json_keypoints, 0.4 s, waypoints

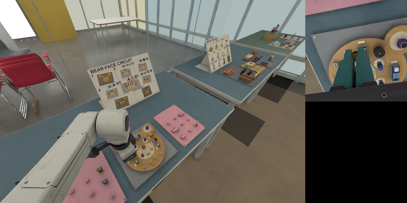R 737 92 89, 0 0 -100, 100 1 0, 8. Base. Camera 507 143 585, 57 -47 -67, -63 -78 0
{"arm": {"points": [736.7, 92.5, 209.3, 722.8, 92.2, 89.2, 751.2, 92.4, 89.3]}, "base": [0.0, 0.0, 0.000]}

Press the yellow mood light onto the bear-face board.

{"arm": {"points": [718.3, 9.8, 191.0, 708.3, 9.3, 70.9, 728.7, 9.4, 71.0]}}
